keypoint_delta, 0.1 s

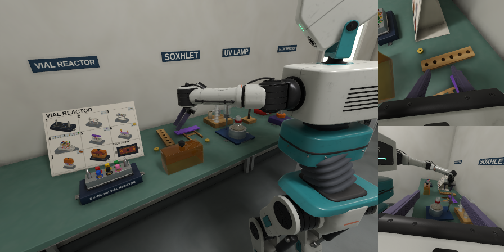R 520 246 1024, -96 7 -28, -28 -3 96, 128. L -92 419 952, -57 80 -15, -26 0 97, 64. Base. Camera 1331, -2 41 91, 100 5 0

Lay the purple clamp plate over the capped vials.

R500500500500500500500500500 L523512551498499484516501489
